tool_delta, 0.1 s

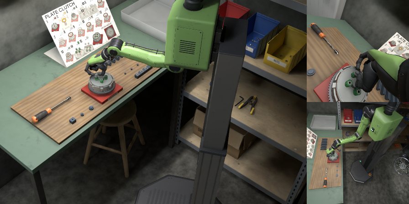R -231 1354 1607, 0 100 0, -92 0 39, 3, tips 12 34 106, 25 59 108, 6 44 72, -10 41 64. Base. Camera 2317, 3 69 73, 100 -4 0

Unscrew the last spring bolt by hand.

R500500500500500500502t508499500i493501500m500500500r500500500 B500500500
